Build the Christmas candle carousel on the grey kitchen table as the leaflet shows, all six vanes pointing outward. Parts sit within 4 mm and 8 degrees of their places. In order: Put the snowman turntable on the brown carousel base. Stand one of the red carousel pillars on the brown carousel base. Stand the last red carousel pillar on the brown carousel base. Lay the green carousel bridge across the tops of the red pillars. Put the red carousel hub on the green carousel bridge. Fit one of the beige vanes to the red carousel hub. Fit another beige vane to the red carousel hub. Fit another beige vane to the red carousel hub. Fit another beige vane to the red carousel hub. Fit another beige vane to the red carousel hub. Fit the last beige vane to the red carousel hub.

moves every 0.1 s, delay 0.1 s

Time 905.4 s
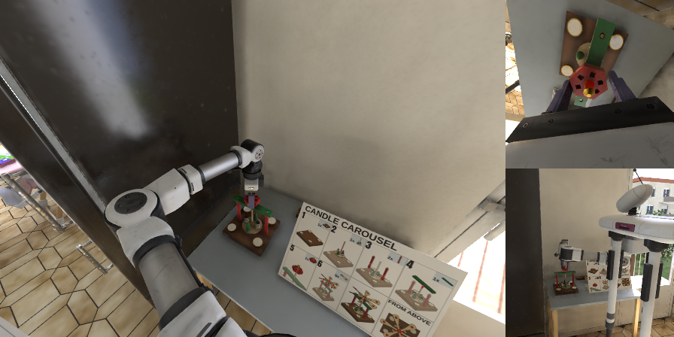C535 R506629383500600500504500600072e448569312

R500495500
R500486500
R500477500
R500472500
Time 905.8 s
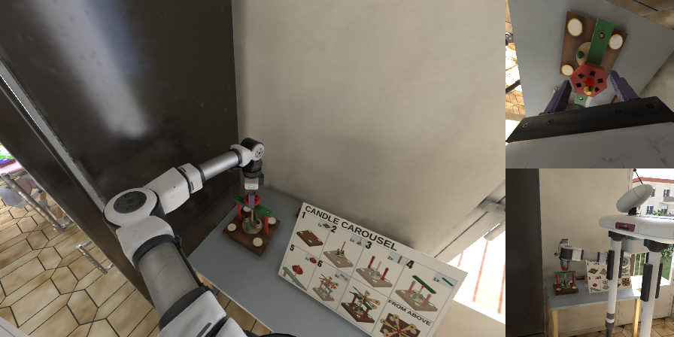C535 R506627383500600500504500600072e448567312

R500473500
R500478500
R500485500
R500493500
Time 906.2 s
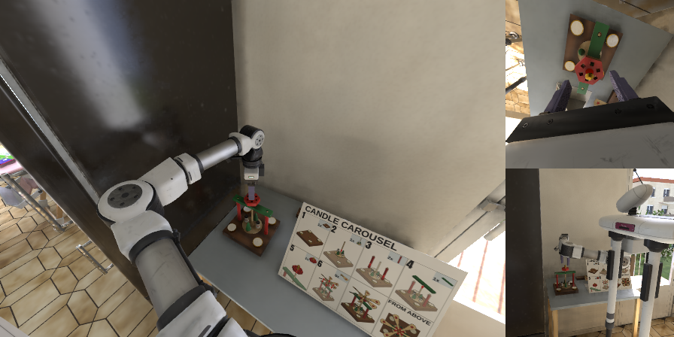C535 R506616383500600500504500600072e449562311

hold
hold
R500500500 B503500500
B514500500
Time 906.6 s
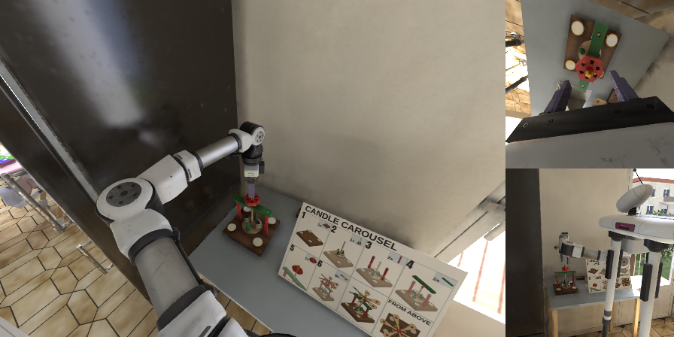C535 R506614383500600500504500600072e449561311

B530499500
B545499500
B553499500
B553499500
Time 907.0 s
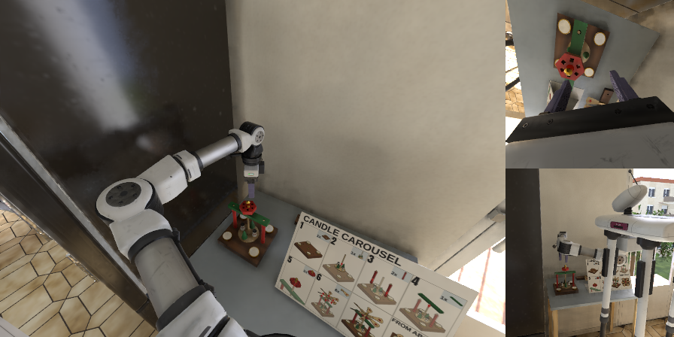C535 R506614383500600500504500600072e448561308

B546499500
B534499500
B518500500
hold
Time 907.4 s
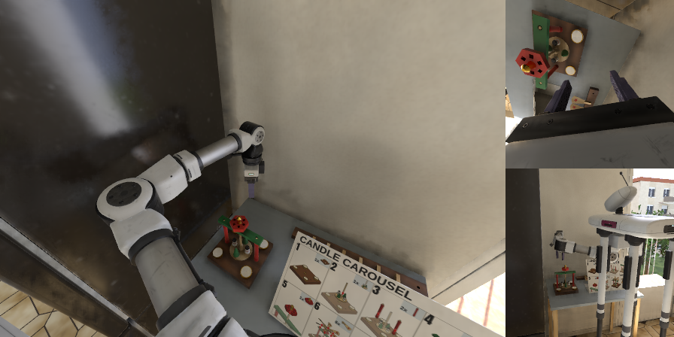C535 R506614382500600500504500600072e449561310

hold
hold
hold
hold
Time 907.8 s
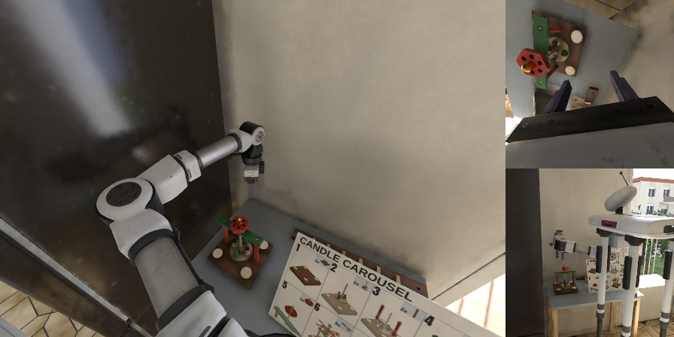C535 R506614383500600500504500600072e449561311

hold
R502500499500500500460
R514503495
R528507489500499500500
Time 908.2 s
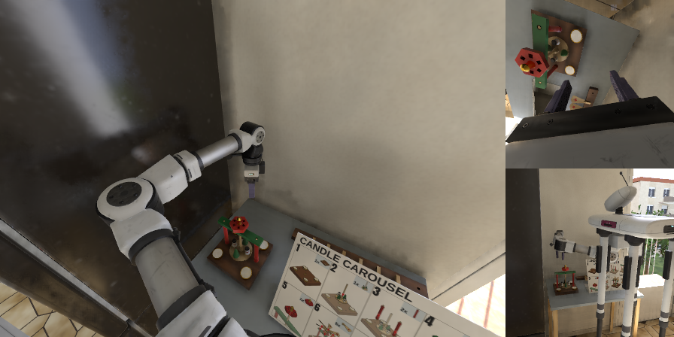C535 R507614382500600500504500600072e449561311

R542511483500496499500
R552514479500493498500
R557516476500488497500
R558517473500483496500
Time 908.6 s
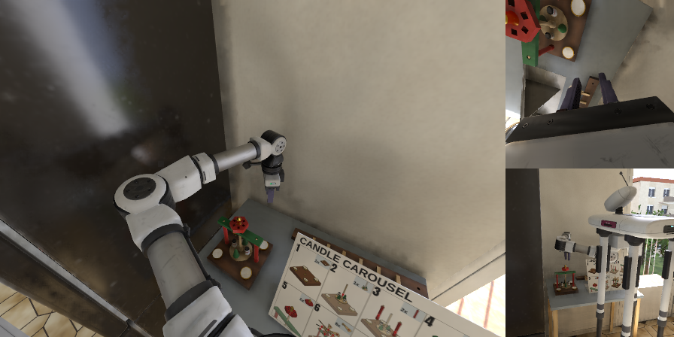C535 R526619374501600501496500600032e454562315

R557518470500481496500
R557518469501480496500
R557518469501480495500
R556519469501480495500
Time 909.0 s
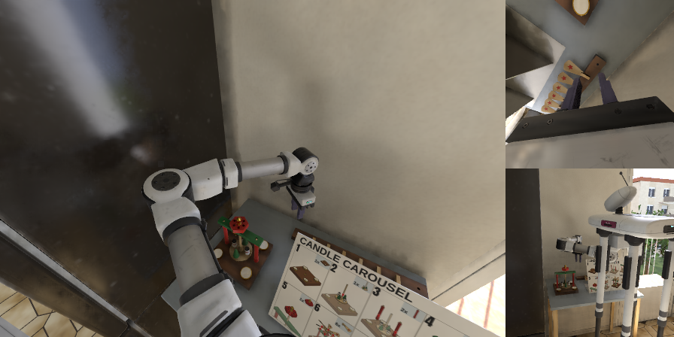C535 R551627361507600503468499595032e462563322

R555520470502479496500e532508519
R555521470503479496500
R556522471503480496500
R556523473502480497500
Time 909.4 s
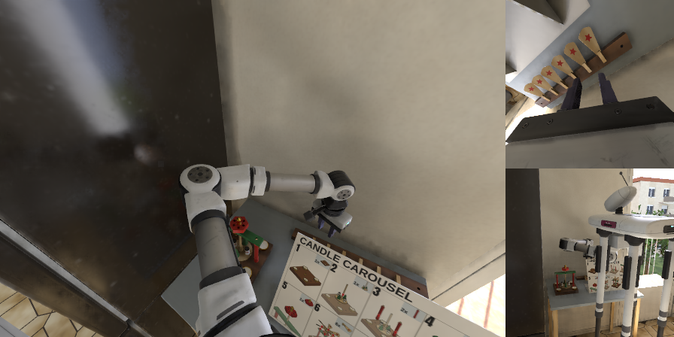C535 R575636348511599509441499581032e476566330

R556524475503479497500
R556525476503480497500
R555527478503483497500
R553527481503486497500e559522504
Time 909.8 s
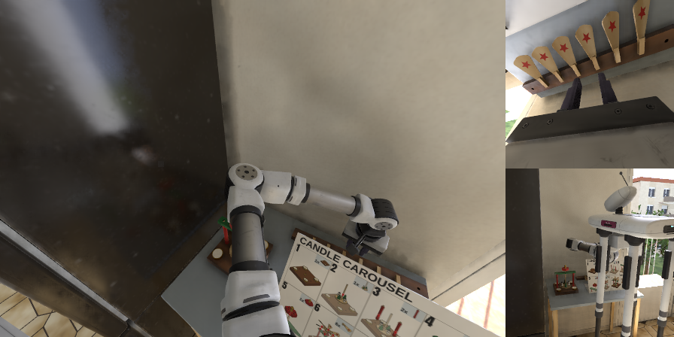C535 R599647337512598516420500561032e500570338

R547525485503491498500
R540523490502496499500
R530520494
R521518496
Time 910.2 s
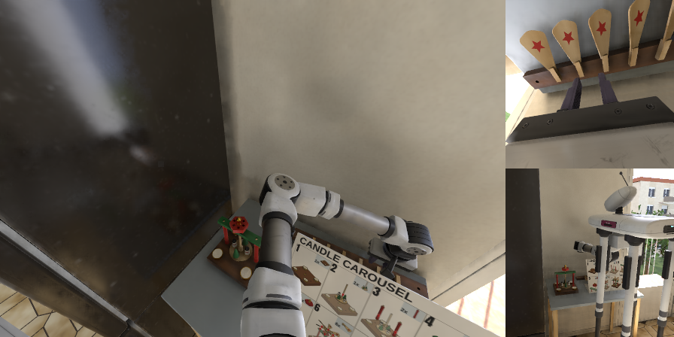C535 R619658331512597521414500551032e523579338

R511515499
R503513500
R500508500
R500503500
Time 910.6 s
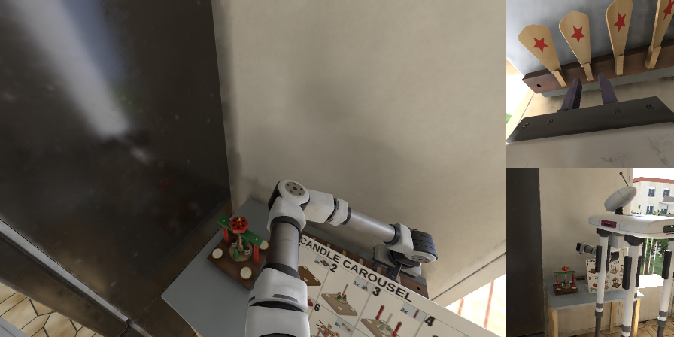C535 R623664330512597521414500551032e529583337

hold
hold
hold
R500506500
R500512499
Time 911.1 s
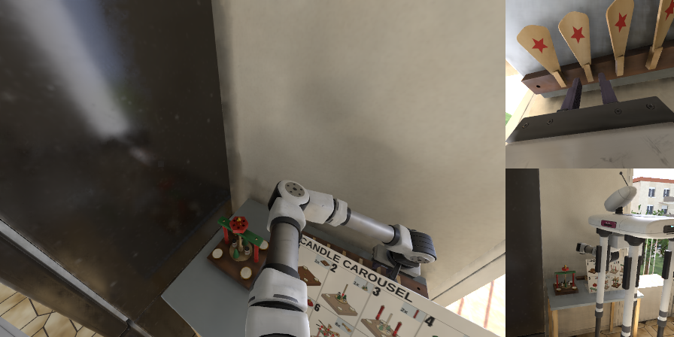C535 R623664330512597521414500551032e529583337

R500513499
R500510499
R500508500
R500506500500500500468
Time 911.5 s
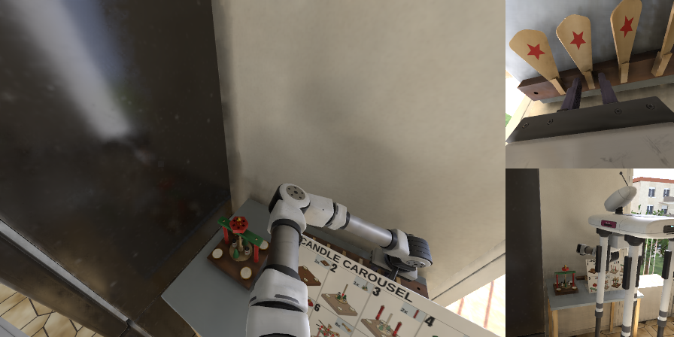C535 R623669330512597521414500551032e530586337

R500503500
R500501500
hold
hold
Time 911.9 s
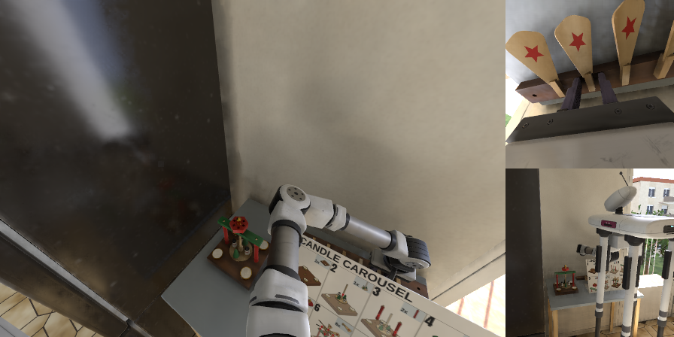C535 R623671330512597521414500551025e530587337

hold
hold
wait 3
R500494500
R500486500
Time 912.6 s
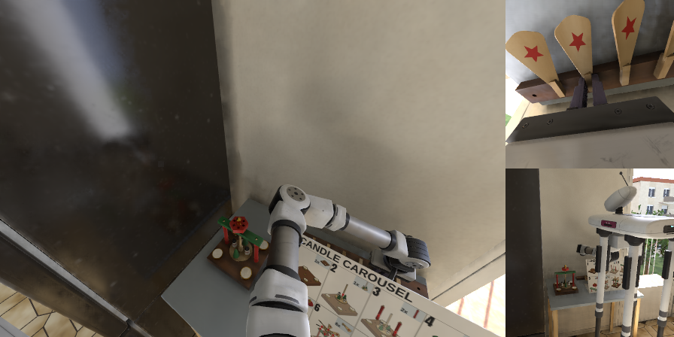C535 R623671330512597521414500551011e530587337

R500478500
R500471501
R498459500
R496447501
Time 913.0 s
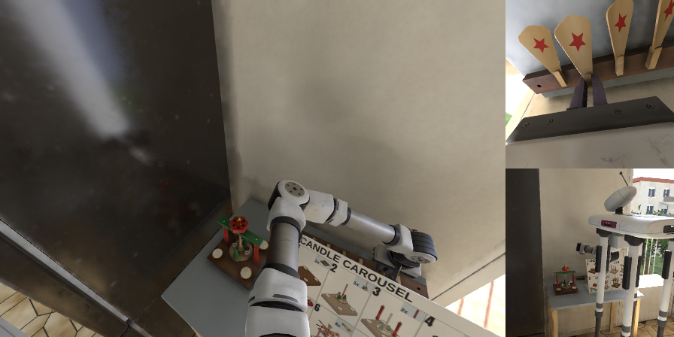C535 R623662330512597521414500551011e529582337

R492438501500499500500
R487435501500498500500
R481435502500496501500
R475436503500494501500
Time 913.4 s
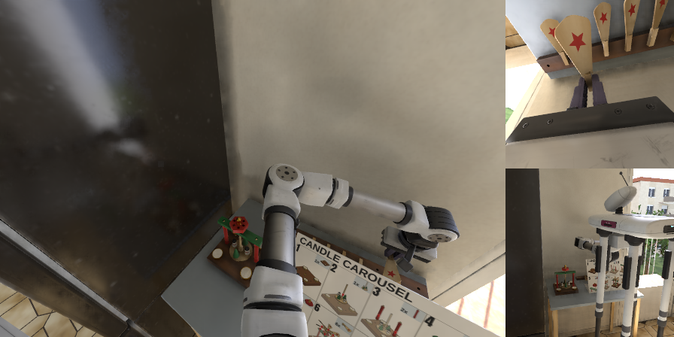C535 R619636330513597521414500550011e523569338

R468440504500493500500
R461444504500493500500
R453450506499492501500
R447457507499492501500
